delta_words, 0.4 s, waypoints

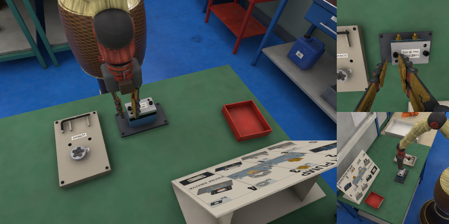R -95 520 390, 1 100 0, 93 -1 36, 28. Base. Camera 619, 4 80 60, 100 -5 0

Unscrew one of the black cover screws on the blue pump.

R left 18 up 1 away 41 tipaway 0 close 2
